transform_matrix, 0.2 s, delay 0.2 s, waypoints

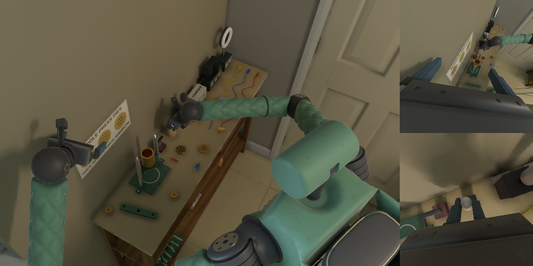R 806 -69 81, 53 13 -84, 23 -97 0, 23. L 602 390 561, 55 -58 -60, -78 -62 -11, 110. Camera -99 565 1467, 45 -41 -80, -64 -77 3
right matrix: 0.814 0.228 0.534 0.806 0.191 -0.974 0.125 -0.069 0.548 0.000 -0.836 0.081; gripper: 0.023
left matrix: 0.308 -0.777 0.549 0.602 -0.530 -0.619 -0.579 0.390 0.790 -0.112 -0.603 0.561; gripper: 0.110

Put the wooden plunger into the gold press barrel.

right matrix: 0.818 0.228 0.529 0.803 0.194 -0.974 0.120 -0.068 0.542 0.004 -0.840 0.103; gripper: 0.012
left matrix: 0.307 -0.777 0.549 0.602 -0.531 -0.619 -0.579 0.390 0.790 -0.114 -0.603 0.561
